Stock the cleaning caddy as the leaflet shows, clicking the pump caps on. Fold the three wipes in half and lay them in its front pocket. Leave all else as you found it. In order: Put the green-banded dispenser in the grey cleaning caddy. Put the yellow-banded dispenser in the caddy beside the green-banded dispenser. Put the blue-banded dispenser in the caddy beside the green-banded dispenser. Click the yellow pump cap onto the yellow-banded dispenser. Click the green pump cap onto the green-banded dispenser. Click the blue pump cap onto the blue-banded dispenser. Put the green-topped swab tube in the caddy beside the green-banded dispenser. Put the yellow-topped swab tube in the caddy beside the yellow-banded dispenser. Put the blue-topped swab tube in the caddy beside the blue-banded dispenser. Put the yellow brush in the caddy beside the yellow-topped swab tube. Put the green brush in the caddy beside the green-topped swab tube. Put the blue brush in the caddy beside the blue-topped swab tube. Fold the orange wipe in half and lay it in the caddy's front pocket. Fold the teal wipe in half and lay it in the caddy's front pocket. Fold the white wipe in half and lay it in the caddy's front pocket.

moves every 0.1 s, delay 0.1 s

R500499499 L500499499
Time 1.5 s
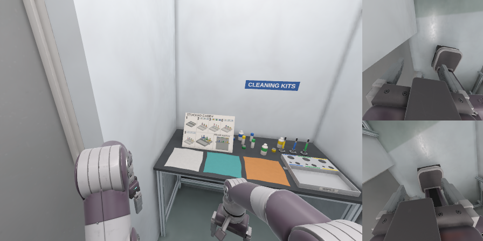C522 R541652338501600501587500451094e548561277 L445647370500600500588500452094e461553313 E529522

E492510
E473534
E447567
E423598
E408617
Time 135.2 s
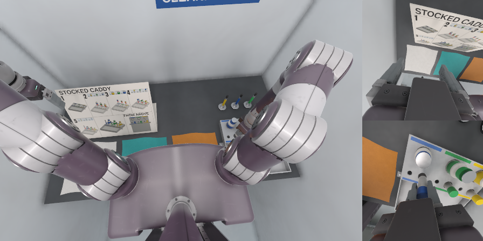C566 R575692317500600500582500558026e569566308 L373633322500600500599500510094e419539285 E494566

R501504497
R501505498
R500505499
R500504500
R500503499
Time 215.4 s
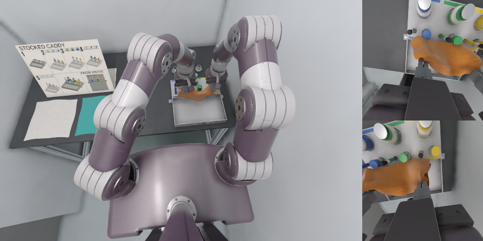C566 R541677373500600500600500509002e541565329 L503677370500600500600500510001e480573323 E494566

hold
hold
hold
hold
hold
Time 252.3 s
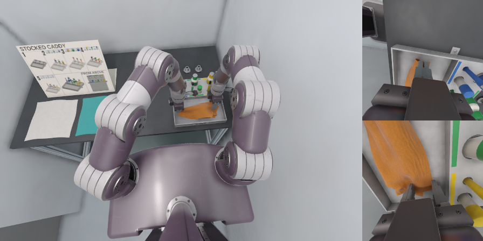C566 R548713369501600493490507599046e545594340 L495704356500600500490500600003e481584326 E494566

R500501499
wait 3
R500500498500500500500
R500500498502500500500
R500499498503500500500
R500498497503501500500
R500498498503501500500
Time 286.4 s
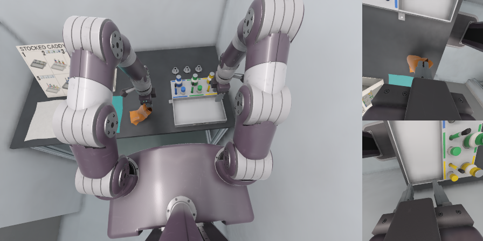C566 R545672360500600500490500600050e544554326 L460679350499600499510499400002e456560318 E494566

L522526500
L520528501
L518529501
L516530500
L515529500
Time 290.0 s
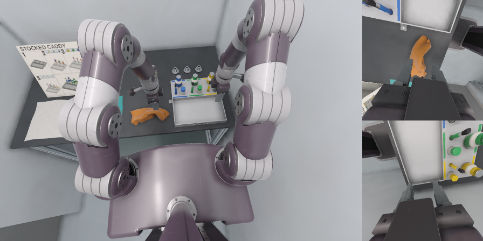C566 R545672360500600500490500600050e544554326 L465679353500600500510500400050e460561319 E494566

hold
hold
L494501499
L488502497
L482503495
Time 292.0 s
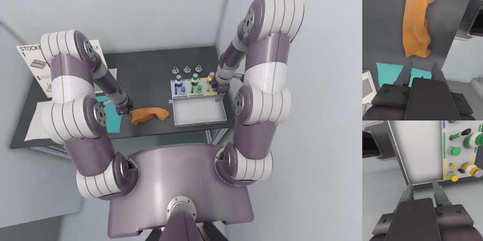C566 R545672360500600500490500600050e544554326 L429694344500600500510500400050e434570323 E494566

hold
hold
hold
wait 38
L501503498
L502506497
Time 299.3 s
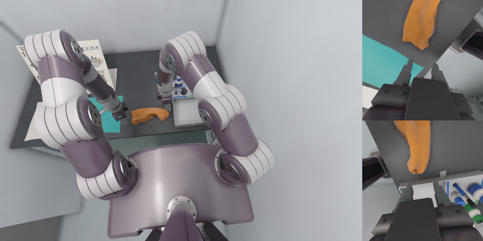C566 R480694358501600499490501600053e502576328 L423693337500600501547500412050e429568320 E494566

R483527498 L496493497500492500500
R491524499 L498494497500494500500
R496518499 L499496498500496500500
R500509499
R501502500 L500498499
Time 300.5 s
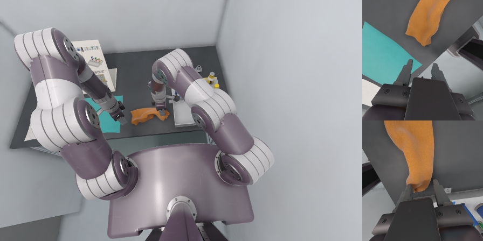C566 R473707358500600500490500600053e495590329 L421690336501600501558500418050e428565317 E494566

hold
hold
R501502500
R502504501500500500495
R502506501
R501509501500500500496
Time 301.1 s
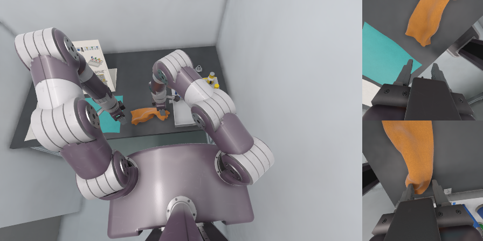C566 R473708358500600500490500600048e495591329 L421690336501600501558500418050e428565318 E494566

R501510502
R501509502
R501507501500500500497
R501505501
hold
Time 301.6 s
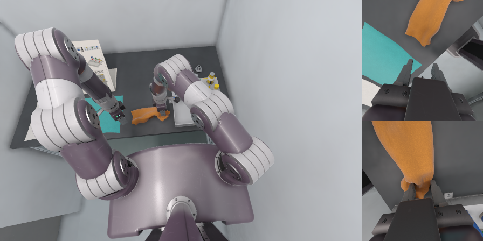C566 R473713359500600499490501600041e495596330 L421690336501600501558500418050e428565318 E494566

hold
hold
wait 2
R501500500
hold
R501501499
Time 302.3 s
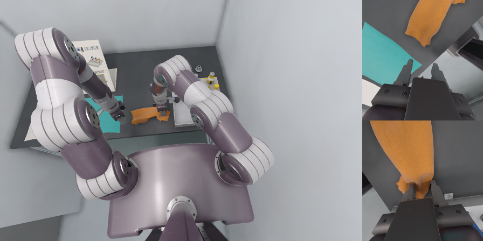C566 R473714360500600499490501600041e495597331 L421690336501600501558500418050e428565318 E494566

R500500499501500500494
R500500499
R501500499
hold
R501500499
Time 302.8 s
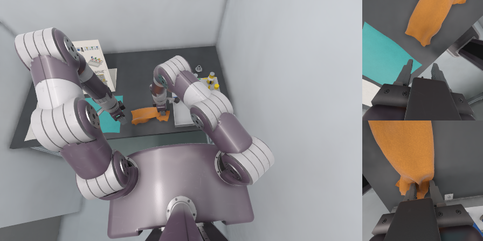C566 R473714360500600500490500600035e495597331 L421690336501600501558500418050e428565318 E494566

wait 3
R501501500
hold
R501500499500500500497
R501500499500500500496
hold
R501500500500500501503
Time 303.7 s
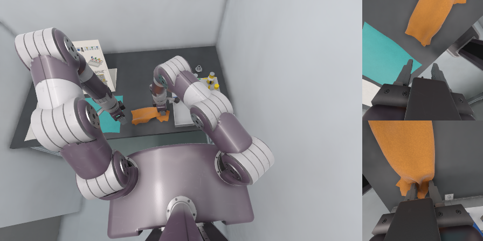C566 R473715360500600499490501600032e495597331 L421690336501600501558500418050e428565318 E494566

R501501500500500501497
R501500500501500500500
R501500499501500500497
hold
hold
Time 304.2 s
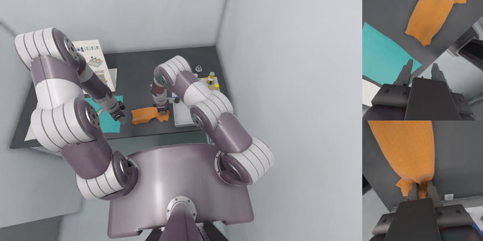C566 R473715360500600500490500600026e495597331 L421690336501600501558500418050e428565318 E494566

hold
R501501500500500500495
hold
R501500499
hold
R501500500501500500493
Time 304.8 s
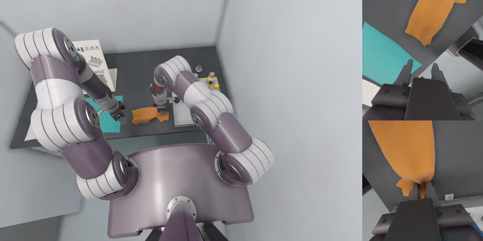C566 R473715360500600499490501600021e495597331 L421690336501600501558500418050e428565318 E494566

hold
R501501499500500500497
hold
R501500499500500500494
R501500499500500500494
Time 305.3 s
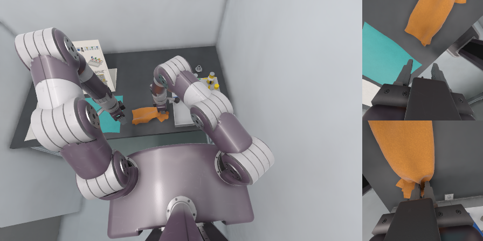C566 R473715360500600499491501600006e495598331 L421690336501600501558500418050e428565318 E494566

R501501500500500500495
hold
R501500499
hold
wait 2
R501501499
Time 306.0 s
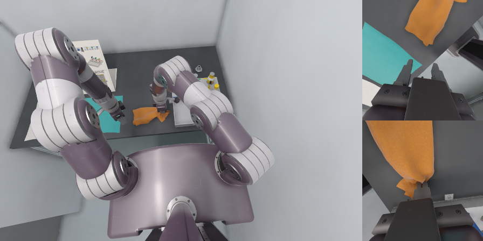C566 R473715360500600499491501600002e495598331 L421690336501600501558500418050e428565318 E494566

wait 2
R500494499
R499489499
R498482499
R498475499
R497468499
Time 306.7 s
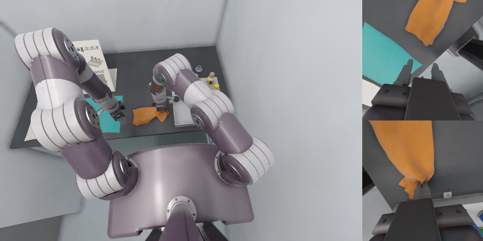C566 R472710359500600499491501600002e495594330 L421690336501600501558500418050e428565317 E494566

R495464499500501500500
R492462500500505500500
R491462501500510500500
R490462501500513500500
R489463501500514500500
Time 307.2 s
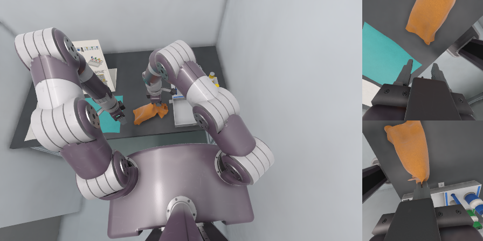C566 R468691360500600500499500600002e496579325 L421690336501600501558500418050e428565318 E494566

R489463501499513500500
R490464501499513500500
R492469501499514499500
R494475501499515499500
R497483501498515499500
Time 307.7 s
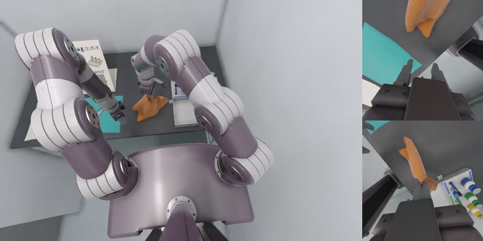C566 R462672361500600500524500597002e497569321 L421690336501600501558500418050e428565318 E494566

R498487501498515498500
R500489501498516498500
R500489501498516499500
R500489501498515499500
R500493500499509499500
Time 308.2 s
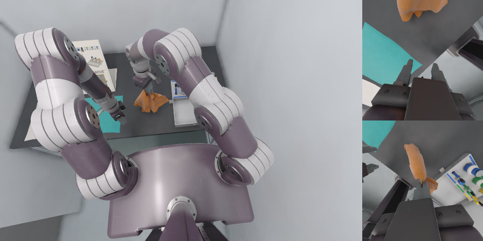C566 R461665362502600496552502585002e497568320 L421690336501600501558500418050e428565318 E494566

hold
R501499499500501500500
hold
hold
hold
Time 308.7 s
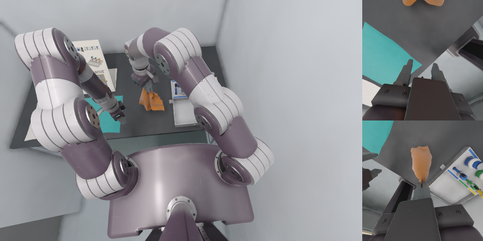C566 R461663363503600495560503580002e497569321 L421690336501600501558500418050e428565318 E494566

hold
hold
hold
hold
hold
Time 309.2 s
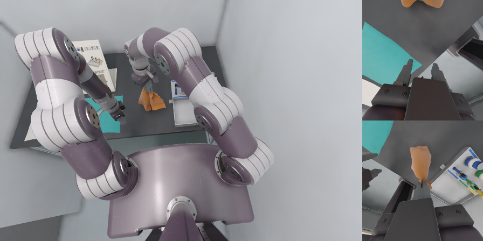C566 R461663363503600495560503580002e497569321 L421690336501600501558500418050e428565318 E494566

hold
hold
hold
hold
hold
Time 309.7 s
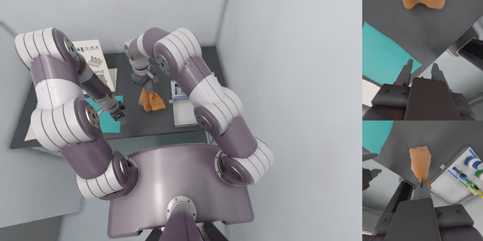C566 R461663363503600495559503580002e497569321 L421690336501600501558500418050e428565318 E494566

hold
hold
hold
hold
hold
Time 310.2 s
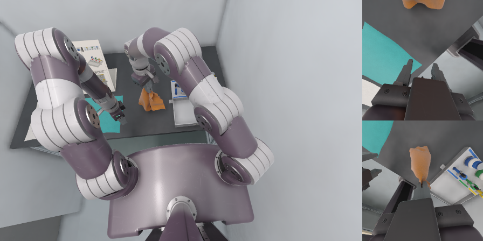C566 R461663363503600495559503580002e497569321 L421690336501600501558500418050e428565318 E494566

hold
hold
hold
hold
hold
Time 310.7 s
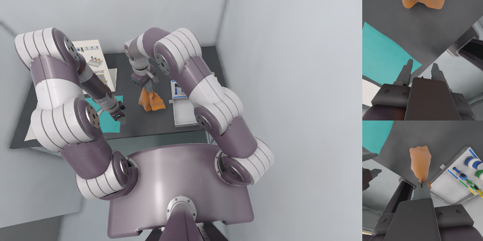C566 R461663363503600495559503580002e497569321 L421690336501600501558500418050e428565318 E494566

hold
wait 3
R501498501501498500500
R501498503502497500500
R500498504503495501500
R500497506504493501500
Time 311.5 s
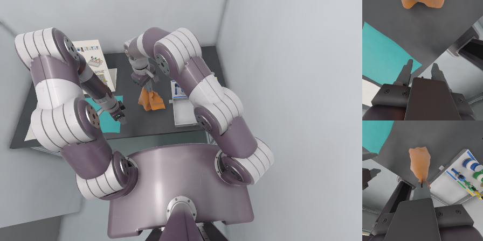C566 R461663364503600496557501582002e497569321 L421690336501600501558500418050e428565318 E494566

R500497509505492501500
R500496510506491501500
R500496512507489501500
R499495513508487501500
R499495514508487501500
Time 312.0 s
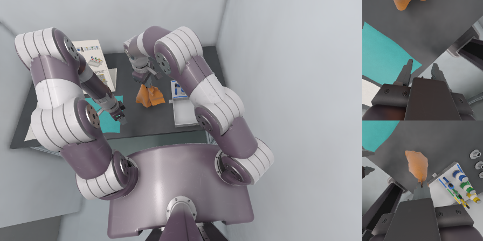C566 R460661370501600507541493591002e498568320 L421690336501600501558500418050e428565318 E494566

R498495515508487500500
R498496518508487500500
R498496522508487499500
R497496525508487498500
R497497526508488497500
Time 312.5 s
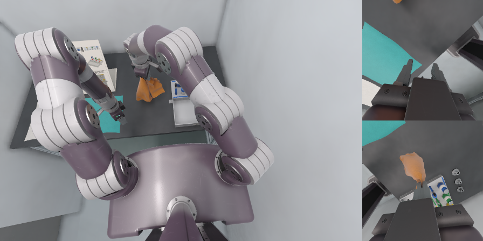C566 R458659380498598521516479596002e498568321 L421690336501600501558500418050e428565318 E494566

R497498525507489498500
R497497523506489498500
R498497519506491499500
R499498515505493499500
R499498510503494499500
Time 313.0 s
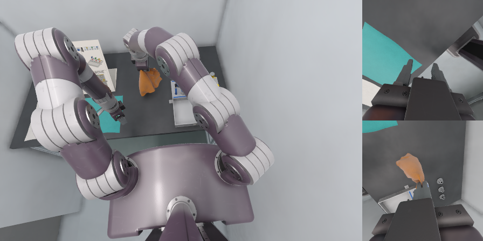C566 R456659393497595532496468595002e497575324 L421690336501600501558500418050e428565317 E494566

R500499507502496499500
R500498503502498500500
hold
R501499499
R502499499
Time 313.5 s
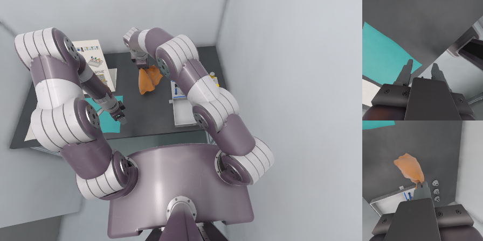C566 R456658396497594534491466593002e497576325 L421690336501600501558500418050e428565317 E494566

hold
hold
hold
hold
hold
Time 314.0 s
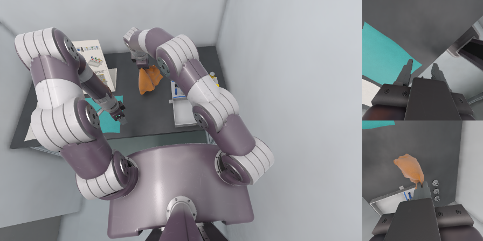C566 R456658396497594534491466594002e497576326 L421690336501600501558500418050e428565317 E494566

hold
hold
hold
hold
hold
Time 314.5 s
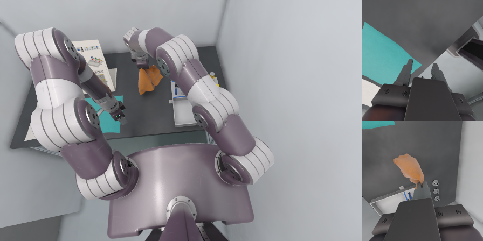C566 R456658396497594534491466594002e497576326 L421690336501600501558500418050e428565317 E494566

hold
hold
hold
hold
hold
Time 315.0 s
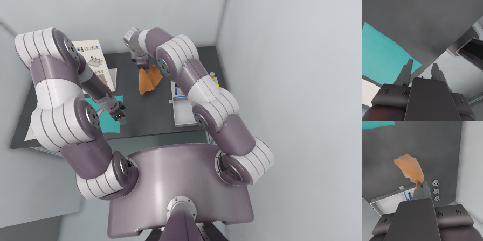C566 R456658396497594534491466594002e497576326 L421690336501600501558500418050e428565317 E494566

hold
hold
hold
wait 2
R500500501500502501500 L500498500
R498501504500504502500 L499497501500501501500
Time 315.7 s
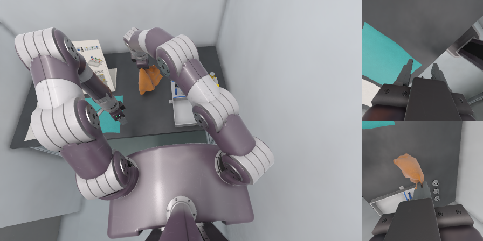C566 R456658396497594534492466594002e497576326 L421690336501600501558500418050e428565317 E494566

R497503507501507503500 L499496503500502501500
R495504509501509504500 L498496504500503500500
R494504511501512505500 L497495504500504500500
R493505514501514506500 L497495505500504500500
R492507514501514506500 L497494505499504500500
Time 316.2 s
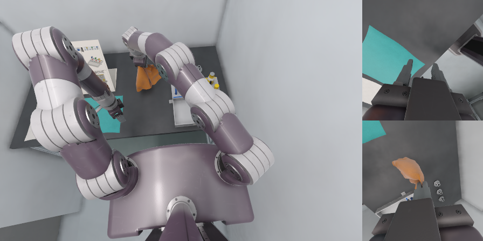C566 R453661401496594535511465593002e496584328 L420688338500600501553501415050e428564317 E494566

R493508511502514506500 L496494506500505500500
R496511500501512504500 L496494506500505500500
R498515487499509503500 L497494505500504500500
R500518479498507503500 L497494505500504500500
R502519474498506502500 L496494506500505501500
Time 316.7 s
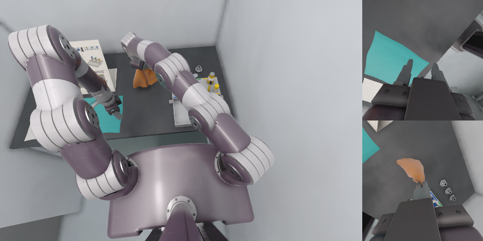C566 R450668402497593536534467588002e493594329 L417685342500600500546500411050e427563316 E494566

R503517472497504501500 L496494506500505501500
R503516471497503501500 L497494506500504500500
R504514470496502501500 L497494506500504500500
R505513470496502500500 L496494506500504500500
R505512470496502500500 L496494506500504500500
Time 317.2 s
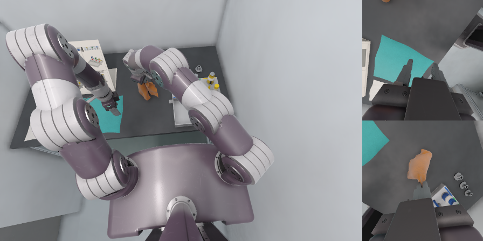C566 R450677387496595531540473587002e492586325 L415683346500600500538500408050e427563317 E494566

R504513469496501500500 L497494506500505500500
R504515470495501500500 L497494506500505501500
R504517471494501499500 L497495506500504501500
R504518472493500499500 L498495507500504500500
R504519472493500500500 L498495507501504500500
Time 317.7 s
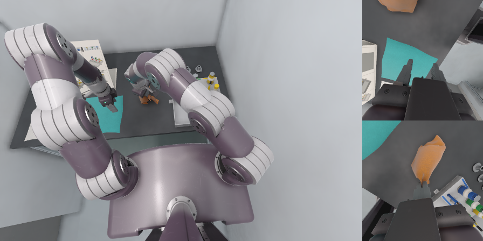C566 R452686371498597523542480589002e489583321 L412680350500600499530499405050e427562317 E494566

R504519472494500500500 L498495507501505500500
R504519473494500499500 L499495507500505500500
R504519473494500499500 L500496508500504500500
R504519473495500500500 L501496508500504500500
R504519473495500500500 L501496508500505500500
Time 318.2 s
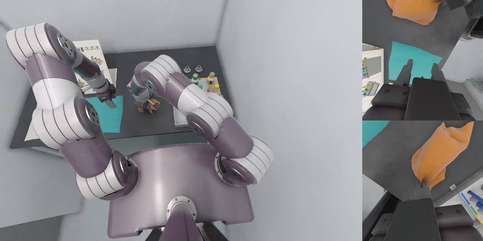C566 R453698356499599512542490590002e487586319 L411678354500600500522500402050e426563318 E494566

R504519473494500500500 L501497508500505501500
R504520474495500500500 L501497508500505501500
R504519475496500500500 L501496509501504500500
R503516477496500500500 L501496507501504500500
R503513481497500500500 L501497506500504500500
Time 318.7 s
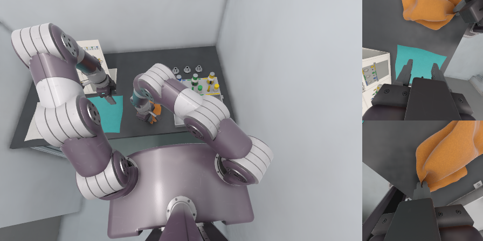C566 R455709342500600503542497591002e484591317 L411677359499600500513500401050e427564319 E494566

R502510486498500500500 L502498504
R502507490 L502498502500501500500
R502503494 L501498501
R501500497499500500500
hold
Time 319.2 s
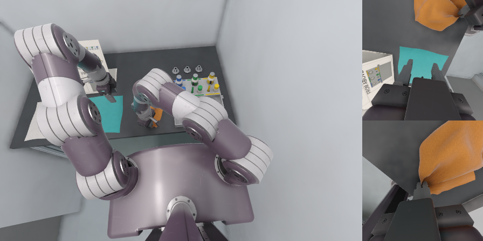C566 R455713337500600501542500591002e482594315 L411676361500600500510500400050e428564320 E494566

hold
R502500499500500500518
hold
R501500499
hold
